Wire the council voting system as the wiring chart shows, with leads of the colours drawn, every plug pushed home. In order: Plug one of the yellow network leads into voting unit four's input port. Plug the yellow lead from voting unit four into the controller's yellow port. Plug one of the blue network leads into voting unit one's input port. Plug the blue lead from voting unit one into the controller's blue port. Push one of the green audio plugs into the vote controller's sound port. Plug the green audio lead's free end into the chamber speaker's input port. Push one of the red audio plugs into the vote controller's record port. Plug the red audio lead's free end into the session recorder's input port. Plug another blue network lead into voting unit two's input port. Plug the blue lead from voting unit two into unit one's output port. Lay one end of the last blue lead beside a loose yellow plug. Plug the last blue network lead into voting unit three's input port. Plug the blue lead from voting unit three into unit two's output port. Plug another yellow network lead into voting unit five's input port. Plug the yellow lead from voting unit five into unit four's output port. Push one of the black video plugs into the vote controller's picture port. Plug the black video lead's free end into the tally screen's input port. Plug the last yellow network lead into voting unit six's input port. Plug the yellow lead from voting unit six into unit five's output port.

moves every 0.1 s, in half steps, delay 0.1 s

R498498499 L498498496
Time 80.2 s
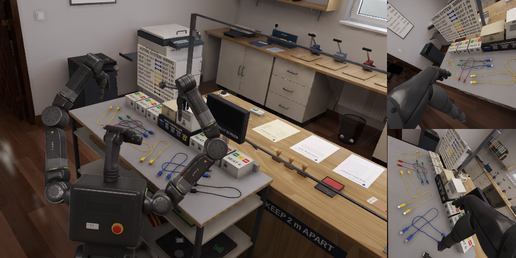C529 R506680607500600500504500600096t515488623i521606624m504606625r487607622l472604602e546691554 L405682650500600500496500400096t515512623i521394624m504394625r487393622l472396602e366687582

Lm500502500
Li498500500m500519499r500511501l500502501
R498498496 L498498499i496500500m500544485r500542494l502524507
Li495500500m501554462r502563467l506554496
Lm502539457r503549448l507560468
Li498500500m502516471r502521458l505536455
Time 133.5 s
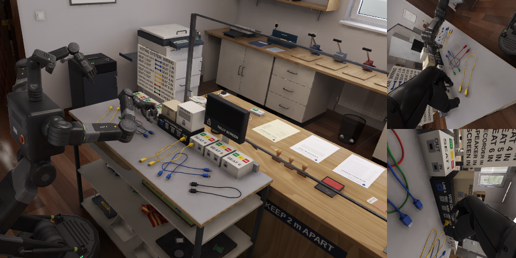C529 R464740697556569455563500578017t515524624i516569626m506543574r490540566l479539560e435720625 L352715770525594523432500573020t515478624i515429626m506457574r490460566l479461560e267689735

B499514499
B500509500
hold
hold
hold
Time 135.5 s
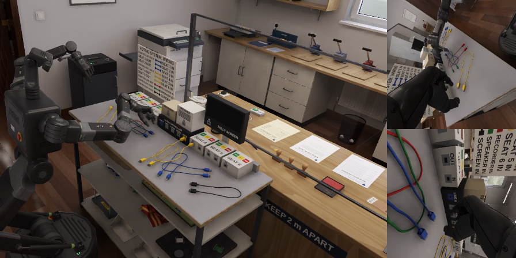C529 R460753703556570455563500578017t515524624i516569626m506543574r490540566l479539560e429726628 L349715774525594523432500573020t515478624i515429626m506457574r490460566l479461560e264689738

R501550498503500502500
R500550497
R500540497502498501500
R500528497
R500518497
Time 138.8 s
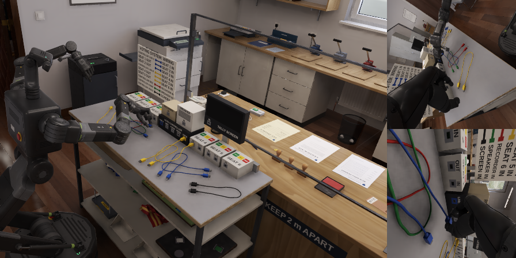C529 R457754706559571461555500584005t515532624i516558626m506545564r490541557l478541552e430727627 L349715774525594523432500573020t515478624i515429626m506457574r490460566l479461560e264689738

R484500508502466501500
R484502508501462498500
R485502507501462498500
R485502507500462500500
R485500507502462501500e522498466
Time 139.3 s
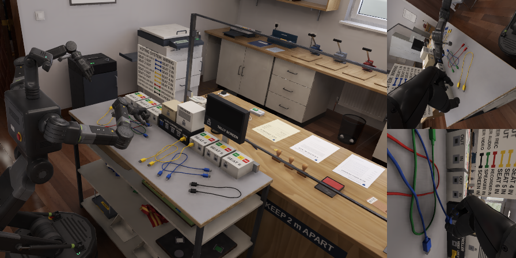C529 R454755710569571485522499598005t515532624i516558626m506545564r490543556l478541551e434729619 L349715774525594523432500573020t515478624i515429626m506457574r490460566l479461560e264689738

R487500505503462500500
R489500505503462500500t502510498
R488500506502462501500m500500499
R490500507502462501500
R490500507502462501500t501509497
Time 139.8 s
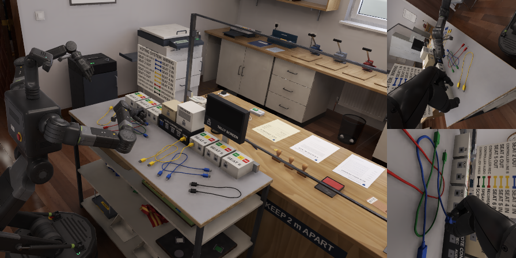C529 R451756713570571507492498600005t515532625i516559626m506545563r490543556l478541551e439729610 L349715773525594523432500573020t515478624i515429626m506457574r490460566l479461560e264689738

R491502509500462500500t501510497
R491502509500462500500
R493502510502462501500t501509497
R496500512502462501500t501511497i502489496
R498500513502462501500t501513496i502488495
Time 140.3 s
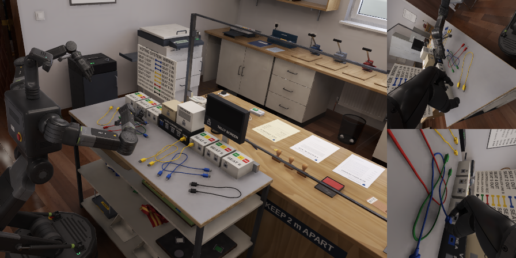C529 R449757717564571530460498591004t515532624i516558626m506545563r490543556l478541551e442727604 L349715774525594523432500573020t515478624i515429626m506457574r490460566l479461560e264689738

R502500514502462501500t501514496i502486495
R507500515502462501500t501516495i502485495r500500499
R513496517502464501500t502518494i503483494e508466506
R524498522502476501500t502518494i503482493e500474517
R533496526
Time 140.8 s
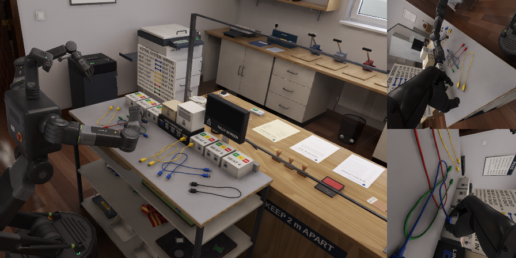C529 R451757723552570548435497576004t515533624i516558626m506545563r490543556l478541551e444720605 L349715774525594523432500573020t515478624i515429626m506457574r490460566l479461560e264689738

R524498522500496500500t502515495i503485494l500500499
R513498512t501510497i502490496m500500499
Rt501509498i502492498
Rm500500501l501500501
R501498496t501508498i501491497m500500501r500500501
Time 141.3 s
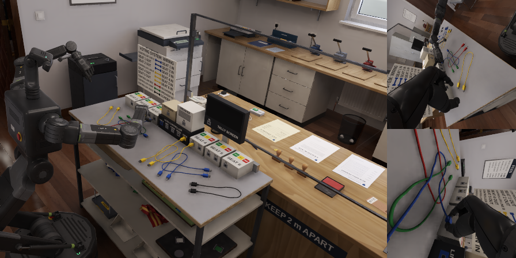C529 R454757726551571549433497574004t515533624i517559626m506545563r490543556l478541551e442720609 L349715774525594523432500573020t515478624i515429626m506457574r490460566l479461560e264689738

hold
hold
R508496503503498500500
R514496508506498499500
R514496508
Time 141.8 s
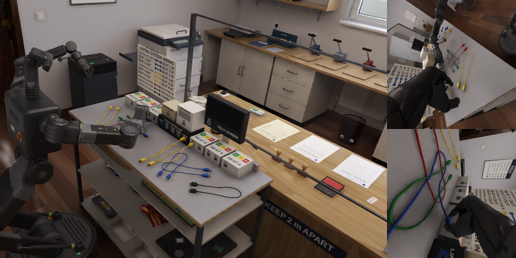C529 R456757727551570551433496574004t515532625i516559626m507545563r490543557l478542551e442720609 L349715774525594523432500573020t515478624i515429626m506457574r490460566l479461560e264689738

R510498507503498500500
R508498506
R508498506
R507496505
R508496503
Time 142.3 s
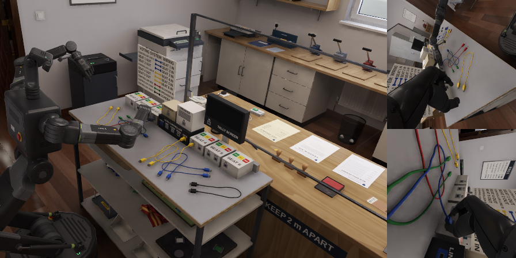C529 R458757729551569552432495573004t516532625i516559626m507545563r490543557l478542551e441721612 L349715773525594523432500573020t515478624i515429626m506457574r490460566l479461560e264689738

R508496503t500511497i501489497
Rt500512496i501488496r500500499
Rt500514495i502486495
Rt501515495i503484494m500500499
Rt501517495i503483494l500500499
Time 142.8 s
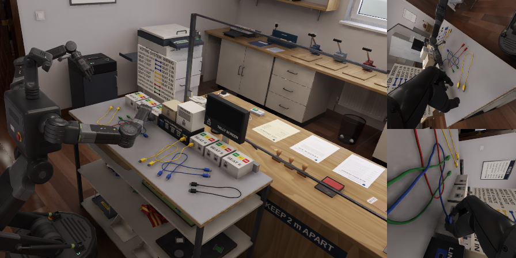C529 R458757730550569552432495573004t516533624i516558626m507545563r490543556l478541551e440721612 L349715773525594523432500573020t515478624i515429626m506457574r490460566l479461560e264689738

Rt501518494i503482493
Rt500518494
R507498500t501526490i504474488m500500501l500500501
R512500501t502532485i506468483
R516500502t503533485i506467483
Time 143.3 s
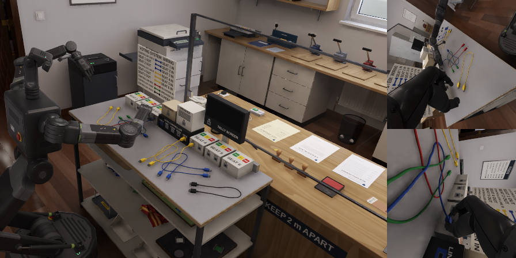C529 R459757730550569552432495573003t516534624i517558626m507545563r490543556l478542551e440721613 L349715773525594523432500573020t515478624i515429626m506457574r490460566l479461560e264689738

R519500501m500500499l501500500
R523498502
R528500503
R528500503
R523500502
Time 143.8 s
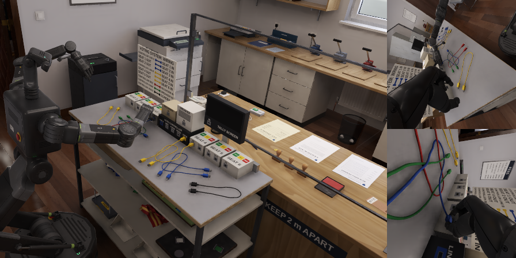C529 R460757731550569552431495572002t516535624i516559626m507545562r490543556l478542551e439722614 L348715773525594523432500573020t515478624i515429626m506457574r490460566l479461560e264689738

R520500502
R518500506
R515500506
hold
hold
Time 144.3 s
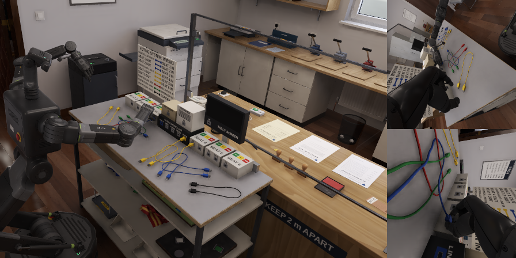C529 R460757731550569552431495573002t517535624i516559626m507545562r490543556l478542551e439722615 L348715773525594524432500574020t515478624i515429626m506457574r490460566l479461560e265689738

hold
R509498501t501524490i505473488
R501498498500500500500t500508497i501490497
R500498497t500499500i500501500
R498496496
R489482487t500499500i500502500
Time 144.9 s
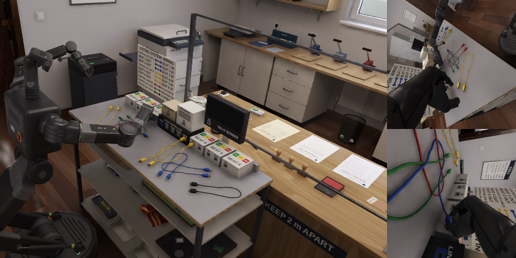C529 R460757731550570552431495572005t517533624i516560626m507545562r490543556l478542551e439722614 L349716774525594523432500573020t515478624i515429626m506457574r490460566l479461560e265689738

R476470478500502500500t501499500i500502500e517478473
R471464472500512500500t500495500i499506500m500500502r500499501l500499501
R473470473500524500500t499491500i499509499r500497503l500499504
R477476477498532499500t499493500m500499507r500498506l500499503
R482480477498536499500t499497500m500499504r500499504l501499506
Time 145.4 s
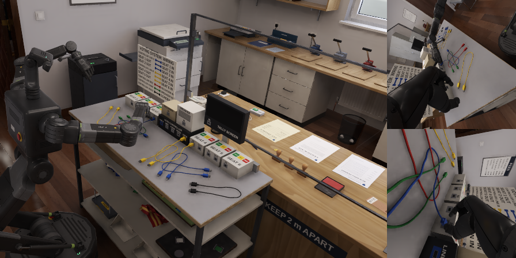C529 R455751726555569546440496580016t516525624i515568626m507545564r490540558l478540554e443716608 L349715773525594523432500573020t515478624i515429626m506457574r490460566l479461560e264689738

R487484476500538500500i500501500m500499507r500500503
R491486474500540500500t499500500m500500505r500500502l501499504
R494488474500540500500m500500505r500500502
R493488475500538500500i500499500r500500502
R495490477500538500500r500500502
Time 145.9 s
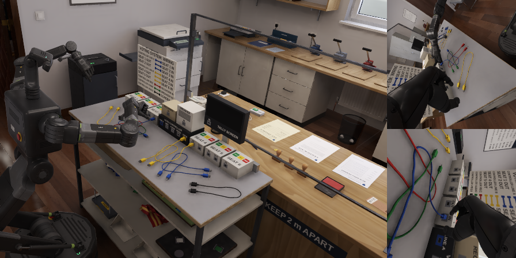C529 R453748720568569525469496595018t515524624i515571625m507543573r490540564l479539559e443718609 L349715774525594523432500573020t515478624i515429626m506457574r490460566l479461560e264689738

R497492476498538499500r500500502e492498521
R500494476498538499500e491496523
R500494476498538499500e489498526
R500496476500538500500e487500528
R499498474498538499500
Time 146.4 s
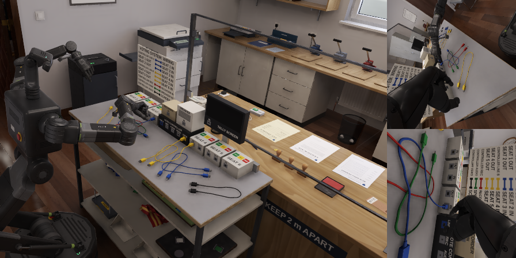C529 R453746713572569501502497600018t515524624i515570625m507543574r490540566l479539560e440718614 L349715774525594523432500573020t515478624i515429626m506457574r490460566l479461560e264689738

R501498474497538500500
R500498476497538500500
R503500475498538499500
R500502476498538499500
R501502474499536502500
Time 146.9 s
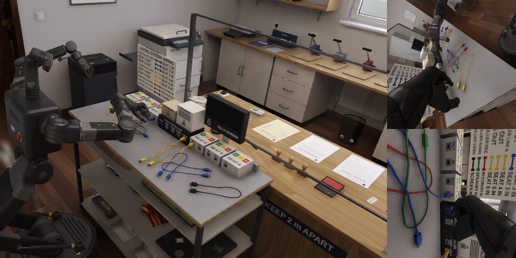C529 R453747706568569476535498594018t515524624i515570625m507543574r490540566l479539560e436718621 L349715774525594523432500573020t515478624i515429626m506457574r490460566l479461560e264689738

R503502472499538502500
R504504471500538500500
R502508470498538499500
R502510470497536500500
R503514468499534502500
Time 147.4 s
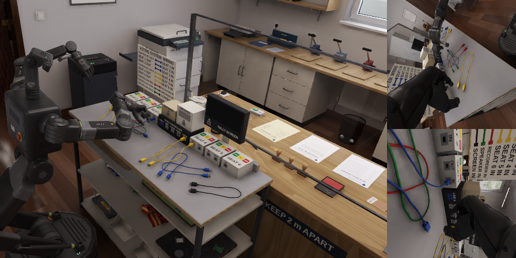C529 R453748699556569455563499577018t515524624i515570625m507543574r490540566l479539560e432720627 L349715774525594523432500573020t515478624i515429626m506457574r490460566l479461560e264689738

R502522470500524500500
R503530472500512500500e500512493
R501528481
R501518491
hold
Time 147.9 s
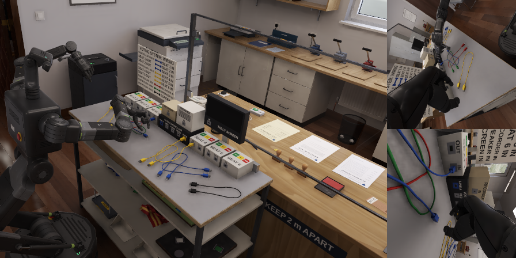C529 R453755693549570447574500568018t515524624i515570625m507543574r490540566l479539560e432723625 L349715773525594523432500573020t515478624i515429626m506457574r490460566l479461560e264689738

hold
hold
hold
R500512497500496500500i500499500
R498528499500494500500
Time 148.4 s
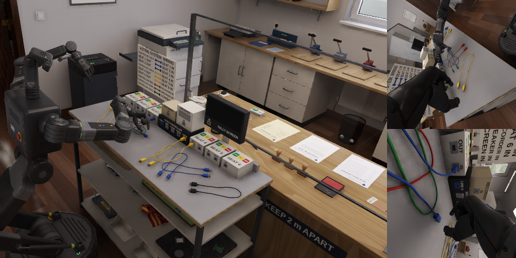C529 R453756693549570448573500568018t515524624i515570625m507543574r490540566l479539560e432723625 L349715774525594523432500573020t515478624i515429626m506457574r490460566l479461560e264689738

R498538499500492500500
R498538499500494500500
R500528497502496501500
R500518497
R500506497
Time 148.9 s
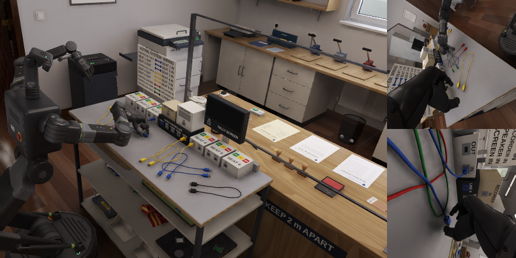C529 R453765693551570450570500571018t515524624i515569625m507543574r490540566l479539560e432728624 L349715774525594523432500573020t515478624i515429626m506457574r490460566l479461560e264689738

R500502497500500500500
hold
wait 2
Rt500504500i500495500
hold
Rt500504500i500495500
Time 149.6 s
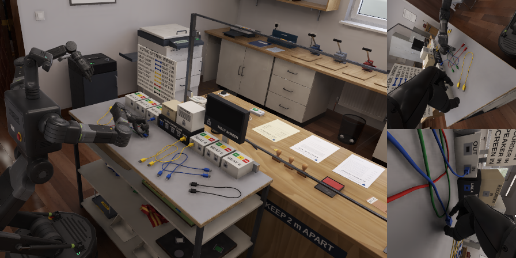C529 R453765693551570450570500571013t515527624i515566625m507543574r490540566l479539560e432728624 L349715774525594523432500573020t515478624i515429626m506457574r490460566l479461560e264689738

Rt500504500i501495500
Ri501495500
Rt500503500i501495500
Rt500504500i500495500
Ri500494500
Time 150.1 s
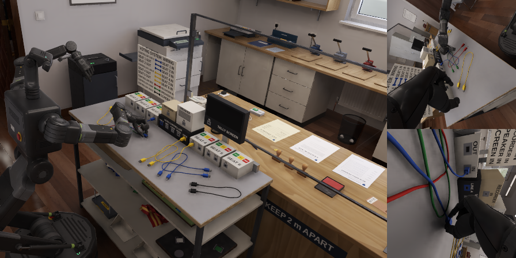C529 R453765693551570450570500571006t515531624i516560626m507543574r490540566l479539560e432728624 L349715774525594523432500573020t515478624i515429626m506457574r490460566l479461560e264689738

Rt500503499i500495498
Rt501510497i502490496m500500497r500501498l500500498
Rt502517494i503485493r500500497
Ri503485494m500500497r500500497l501500497
Rt501517495i502484494m500500497r500500497
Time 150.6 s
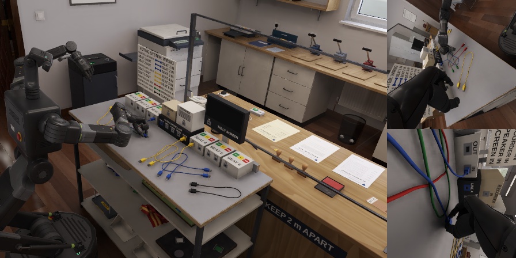C529 R453765693551570450570500571003t515532624i517558625m507544571r490540563l479539557e432728624 L349715774525594523432500573020t515478624i515429626m506457574r490460566l479461560e264689738

Rm500500497r500500497l501501497
Rm500500497r500500497
Rm500500497r500500497l500500498
R501494498m500500497r500501497l500500498
R498486499
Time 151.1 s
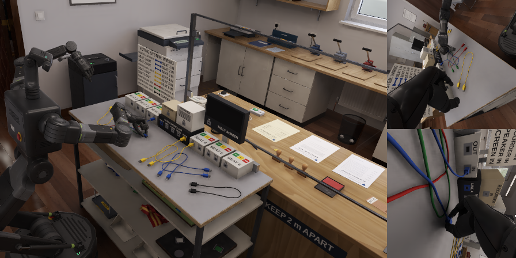C529 R453765694551570450570500571003t515533624i516558625m507544566r490541558l479540553e432728624 L349715774525594523432500573020t515478624i515429626m506457574r490460566l479461560e264689738

R497476500m500500497l500501498
R496464502r499501498
R496458502
R493458503m500501499r500501499l500501499
R494466501
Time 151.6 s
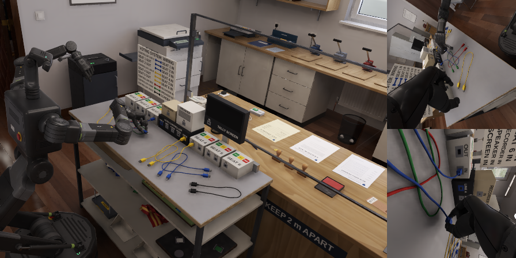C529 R452756695551570450570500572004t515533624i516558625m507544563r490542556l478541551e432725625 L349715774525594523432500573020t515478624i515429626m506457574r490460566l479461560e264689738

R496476499
R498486499
hold
hold
hold
R503498500500492500500e506492495
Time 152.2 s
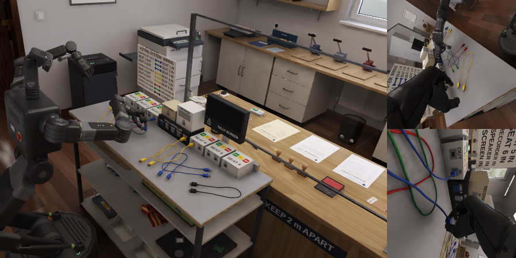C529 R452754695551570450570500571004t515533624i516558625m507545563r490542556l478541551e432723626 L349715774525594523432500573020t515478624i515429626m506457574r490460566l479461560e264689738

R503500502500482500500
R505500503500474500500
R505502506500468500500
R507502507500462500500
R507502507501460498500
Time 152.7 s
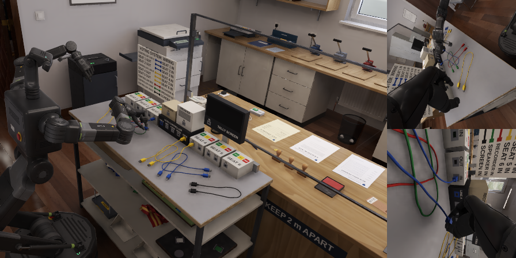C529 R454755698563569465548501588004t515533624i516558625m507545563r490542556l478541551e436722620 L349715774525594523432500573020t515478624i515429626m506457574r490460566l479461560e264689738

R505502506503460500500
R505502506502460501500
R505502506502460501500
R507502505500460500500e521492456
R508502503501460498500e520490455
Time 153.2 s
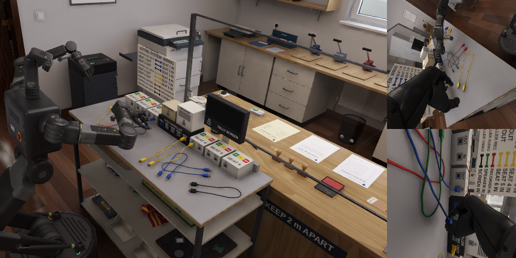C529 R455756701571569487518500598004t515533624i516558625m507545563r490542556l478541551e442722608 L349715774525594523432500573020t515478624i515429626m506457574r490460566l479461560e264689738

R509500504503460500500
R509500504502460501500
R509502504502460501500
R509500504502460501500
R509500504502460501500
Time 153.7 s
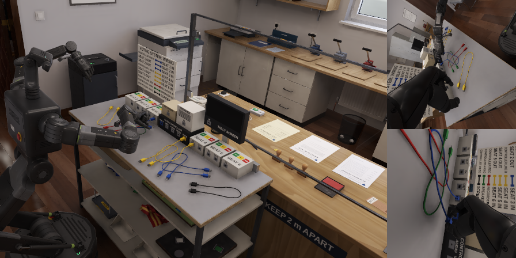C529 R457757704571569513483499599004t515533624i516558625m507545563r490542556l478541551e445720597 L349715774525594523432500573020t515478624i515429626m506457574r490460566l479461560e264689738

R512500504500460500500
R512500504500460500500
R513500507502460501500
R513500507502458501500
R515500506502460501500
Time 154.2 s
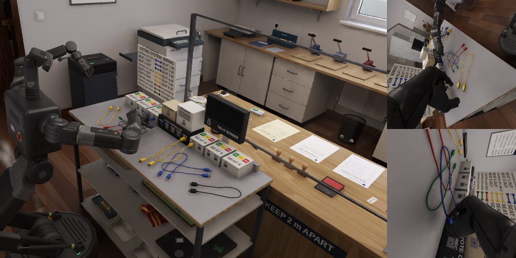C529 R460757707562569537450499587004t515533624i516558625m507545563r490542556l478541551e448715591 L349715774525594523432500573020t515478624i515429626m506457574r490460566l479461560e264689738

R520498507502464501500
R527496517503474500500e500492517
R530494527503486500500e495510528
R524500522500494500500
R515498513
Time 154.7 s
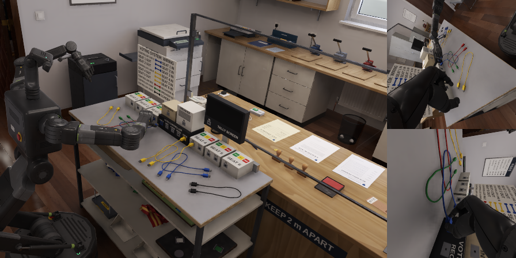C529 R466757712554569549435498576004t515533624i516558625m507545563r490542556l478541551e447713595 L349715774525594523432500573020t515478624i515429626m506457574r490460566l479461560e264689738

hold
hold
hold
hold
hold
